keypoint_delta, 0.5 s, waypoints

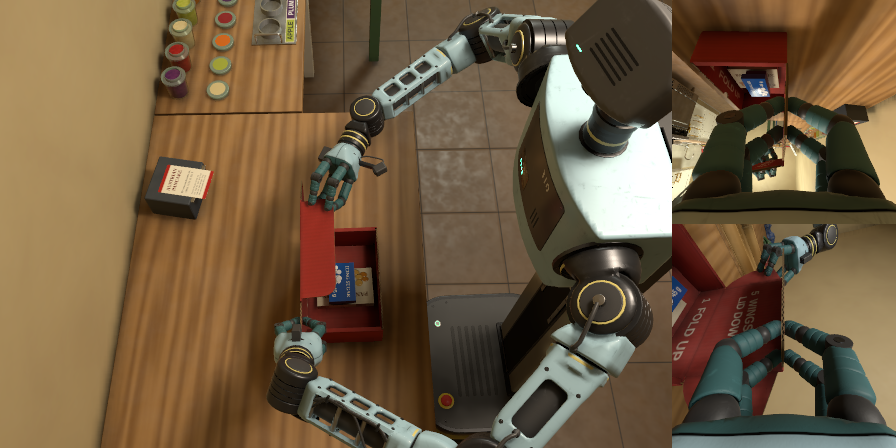R -57 1085 607, -43 8 -90, -18 -98 -1, 0, tips 19 -7 128, 19 5 128, -19 5 128, -19 -8 128. L -92 1143 367, 0 77 64, -100 2 -2, 0, tips 18 8 128, 19 -5 128, -19 -6 128, -19 7 128. Base. Camera 2184, -2 89 46, 100 3 0

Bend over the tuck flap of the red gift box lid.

R497555500492439501513441502t500515492i500474482m500475483r500529480 L500500500501500501501500501t500485492i500524483m500523484r500475483 B500501499
